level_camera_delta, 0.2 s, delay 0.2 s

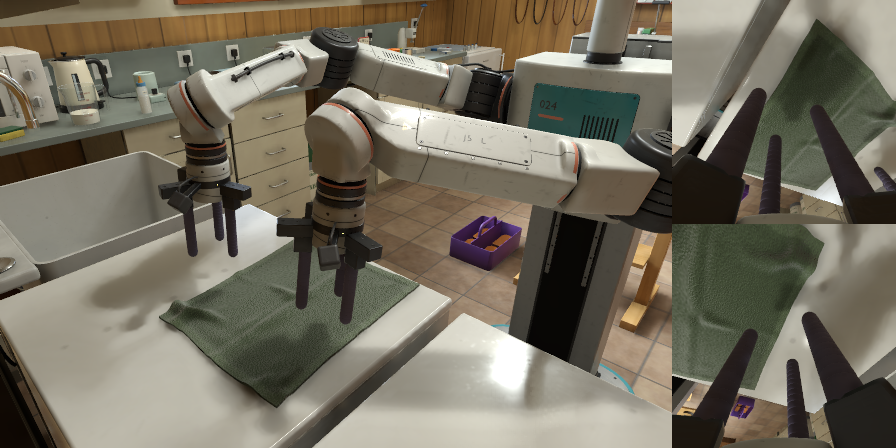R -221 397 695, -5 100 -3, -85 -6 -53, 62. L -19 396 524, -12 99 -6, -99 -12 -11, 61. Camera 488, -1 46 89, 100 2 0

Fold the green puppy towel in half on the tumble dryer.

R518492530502520494500 L529493521508475488500
